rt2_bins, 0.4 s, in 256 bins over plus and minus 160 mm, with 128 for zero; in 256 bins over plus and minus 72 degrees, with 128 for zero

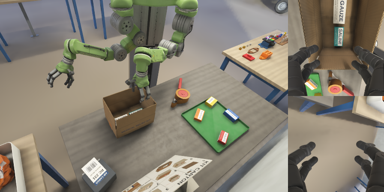R 307 -599 200, 33 -47 -82, 47 -67 58, 86, tips 19 -51 147, 18 51 147, -18 51 146, -18 -51 147. L 460 -122 234, 0 0 -100, -93 -37 0, 74, tips 18 45 147, 18 -45 147, -18 -45 147, -18 45 147. Base. Camera 1086 -235 910, -66 15 -73, 14 99 7

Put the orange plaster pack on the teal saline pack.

0 128 128 128 128 128 128 83 128 128 128 128 128 128 128 128 128 128 128 128 181 184 139 128 128 137 94 128 128 128 128 128 128 128 128 128 128 128 128 128 128 128
